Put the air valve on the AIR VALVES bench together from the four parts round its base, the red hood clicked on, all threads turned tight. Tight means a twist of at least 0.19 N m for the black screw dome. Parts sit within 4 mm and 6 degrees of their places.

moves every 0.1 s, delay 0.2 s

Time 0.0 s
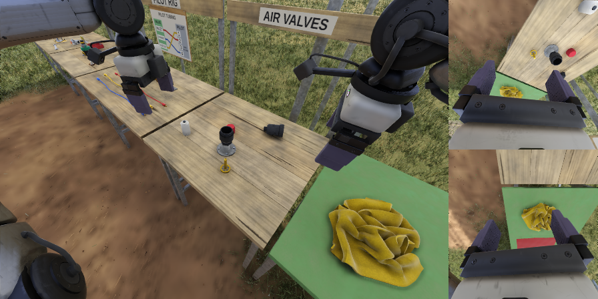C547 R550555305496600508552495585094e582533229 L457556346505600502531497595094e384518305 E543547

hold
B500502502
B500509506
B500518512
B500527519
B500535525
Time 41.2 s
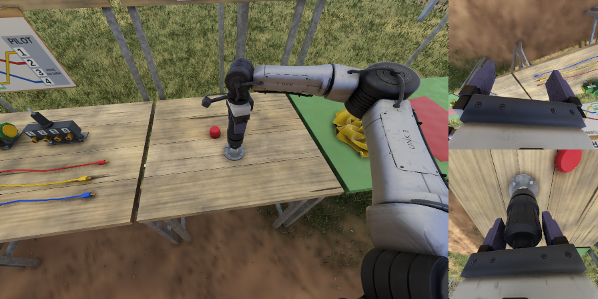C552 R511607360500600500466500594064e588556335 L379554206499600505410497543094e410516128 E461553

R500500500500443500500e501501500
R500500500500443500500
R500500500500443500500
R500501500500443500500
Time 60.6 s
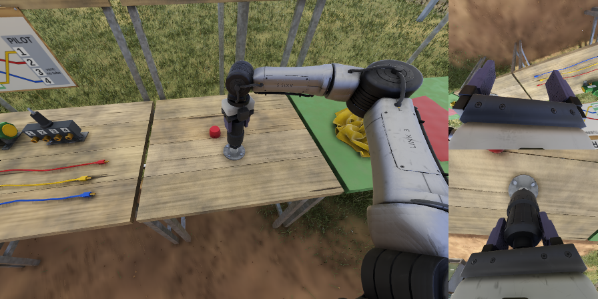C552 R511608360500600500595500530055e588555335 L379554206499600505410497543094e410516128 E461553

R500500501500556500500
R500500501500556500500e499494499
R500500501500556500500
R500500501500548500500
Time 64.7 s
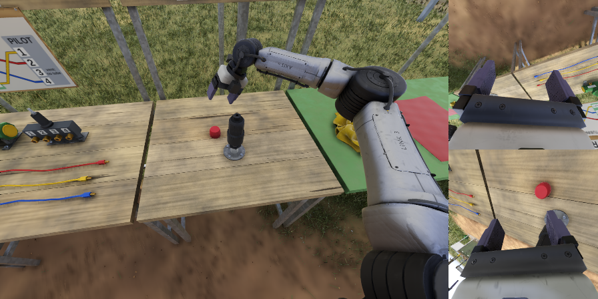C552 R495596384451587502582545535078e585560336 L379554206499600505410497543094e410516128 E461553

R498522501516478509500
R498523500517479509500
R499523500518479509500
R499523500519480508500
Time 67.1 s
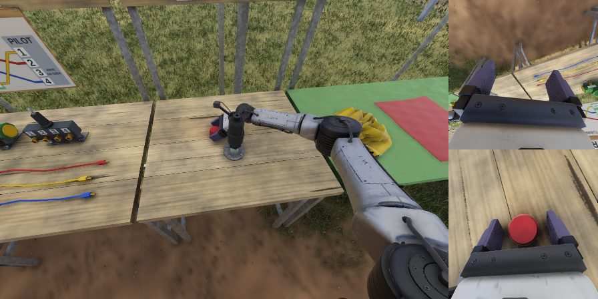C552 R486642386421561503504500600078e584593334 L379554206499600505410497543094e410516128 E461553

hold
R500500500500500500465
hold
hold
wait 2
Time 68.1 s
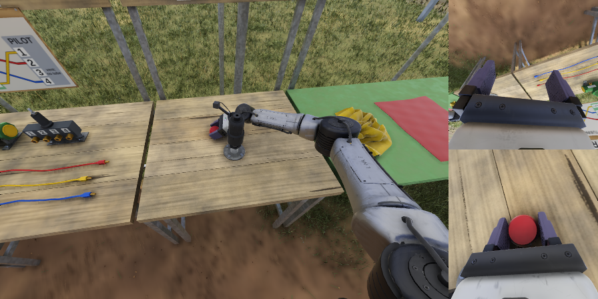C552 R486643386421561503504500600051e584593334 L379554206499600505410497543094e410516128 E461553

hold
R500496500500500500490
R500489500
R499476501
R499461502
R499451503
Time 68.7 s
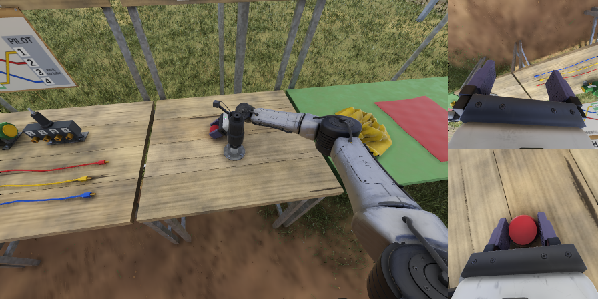C552 R486640386421561503504500600051e584591335 L379554206499600505410497543094e410516128 E461553

R499446503
R498446502499503500500
R499446503499508498500
R500448504499515497500e507464501
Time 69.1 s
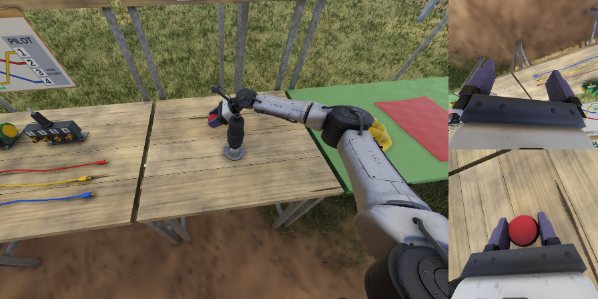C552 R486622387421561503504500600050e586584335 L379554206499600505410497543094e410516128 E461553

R500449504499522496500e505460500
R504452500499526496500e509464497
R510456493499528497500
R518466483499528498500
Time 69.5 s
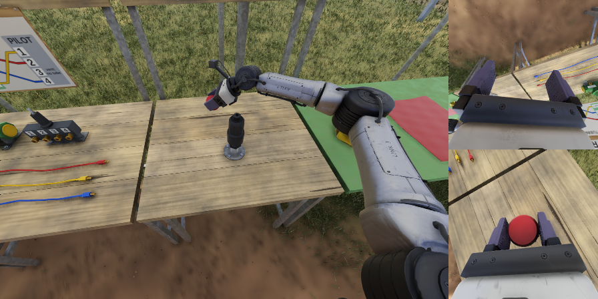C552 R485600388426564518524501597050e589569336 L379554206499600505410497543094e410516128 E461553

R526476474500528499500
R531488469501528500500
R533497466502528502500
R532502466503527503500
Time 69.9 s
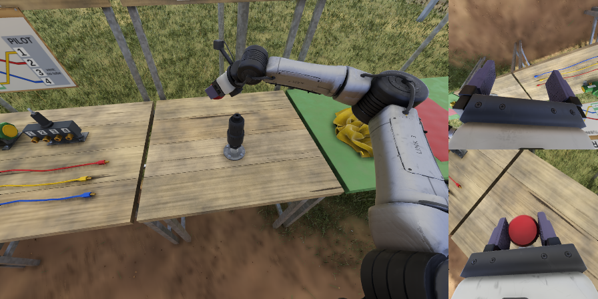C552 R494584380443566548564499577050e599559331 L379554206499600505410497543094e410516128 E461553

R530504467503525503500
R524507475502520502500
R514510485501512502500e504501498
R506510494
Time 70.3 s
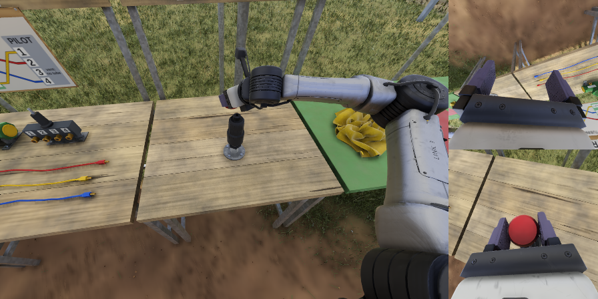C552 R506584367460562567586500552050e605561329 L379554206499600505410497543094e410516128 E461553

R502505499500501500500
R500502500
hold
hold
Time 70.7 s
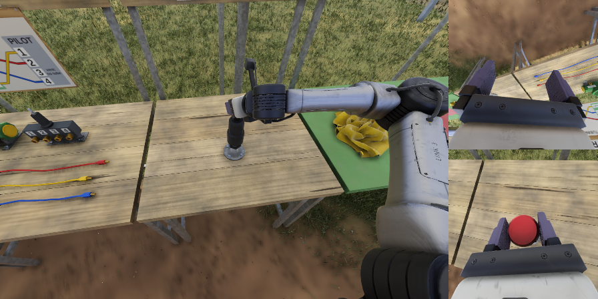C552 R510587363466561572591501542050e607561328 L379554206499600505410497543094e410516128 E461553

hold
R500508500
R501515500
R501517500
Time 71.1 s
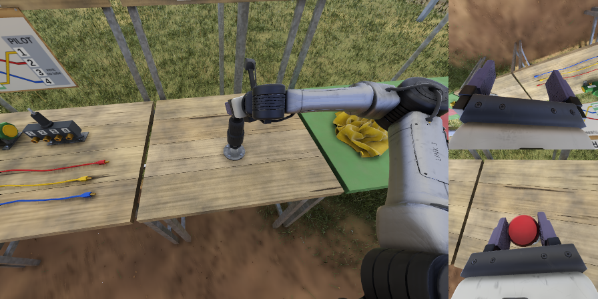C552 R509587363466561572591501542050e607561328 L379554206499600505410497543094e410516128 E461553

R500515500
R500514500
R500512500
R500514500
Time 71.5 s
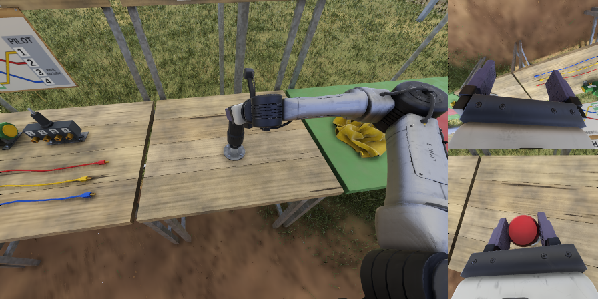C552 R510594363466561572591500542050e607564328 L379554206499600505410497543094e410516128 E461553

R501518500
R500518500
hold
hold
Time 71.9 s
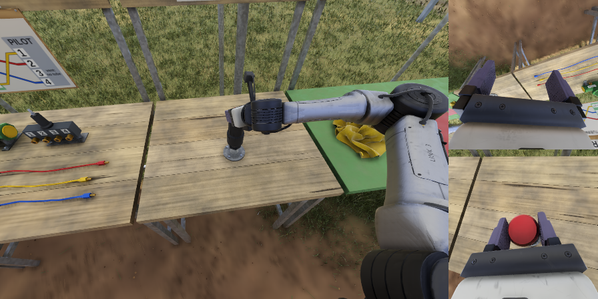C552 R509595363465559573590501543051e607565328 L379554206499600505410497543094e410516127 E461553

R500513500
R500509500
R500504500
R500500500
R500499500
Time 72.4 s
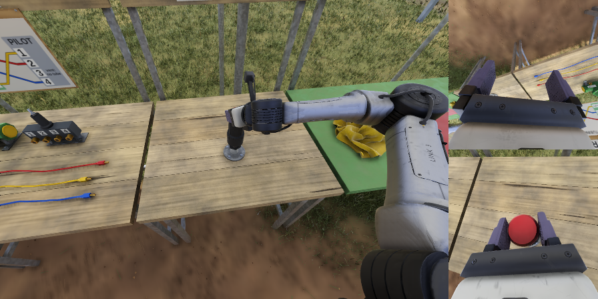C552 R510595363465559573590501543050e607565328 L379554206499600505410497543094e410516127 E461553

hold
hold
R500498500500501499525
hold
hold
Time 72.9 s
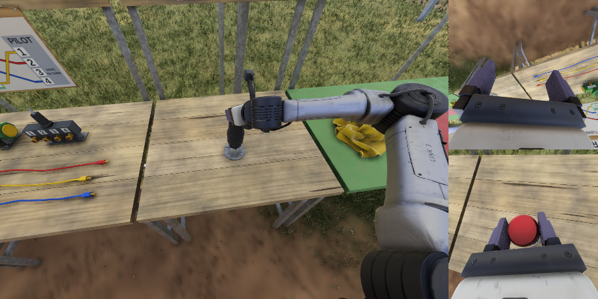C552 R510595363466560572590501543050e607565328 L379554206499600505410497543094e410516128 E461553

R500499500500500499500
hold
hold
R502498498
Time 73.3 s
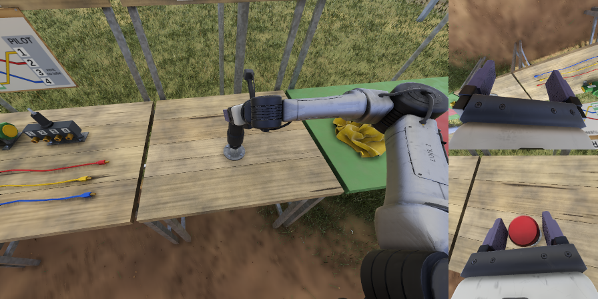C552 R510594363466560572591500542069e607564328 L379554206499600505410497543094e410516128 E461553

R507485489
R515471480e515489491
R529469479
R542474483
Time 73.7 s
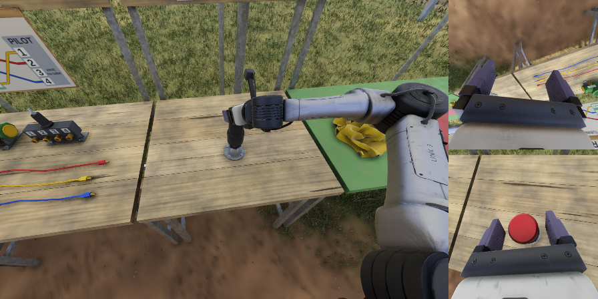C552 R511592362466560572591500542075e608564328 L379554206499600505410497543094e410516128 E461553

R551483489
R554489494
R549495497
R541498498
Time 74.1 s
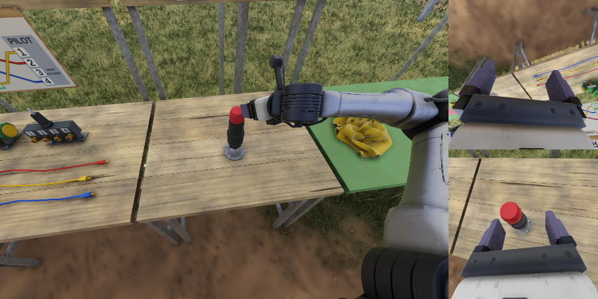C552 R526581354466560572591500542075e623564318 L379554206499600505410497543094e410516128 E461553

R524499499
hold
hold
hold
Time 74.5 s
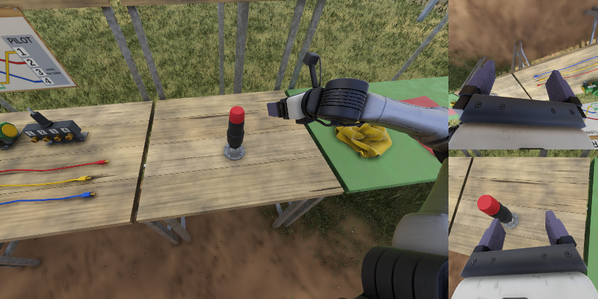C552 R543579353466561572591500542075e637570305 L379554206499600505410497543094e410516128 E461553

hold
hold
hold
hold
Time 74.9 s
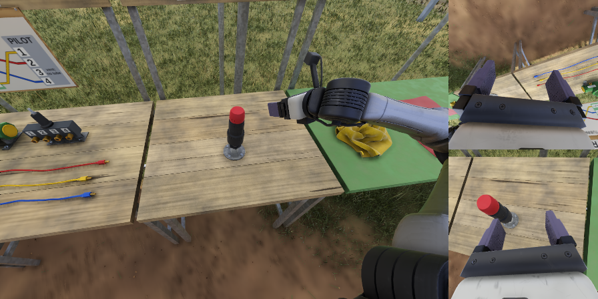C552 R543579353466561572591500542075e637571305 L379554206499600505410497543094e410516128 E461553

hold
hold
hold
hold
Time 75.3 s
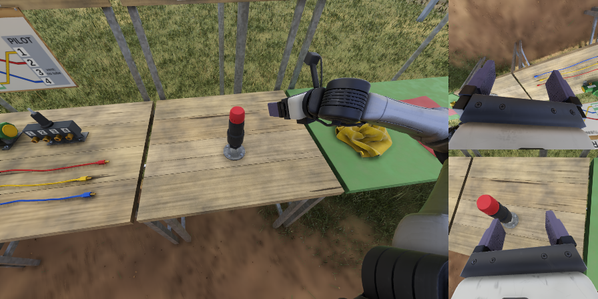C552 R543579353466561572591500542075e637571305 L379554206499600505410497543094e410516128 E461553

hold
hold
hold
hold
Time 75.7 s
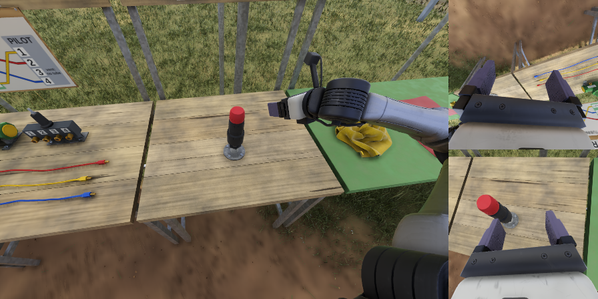C552 R543579353466561572591500542075e637571305 L379554206499600505410497543094e410516128 E461553

done
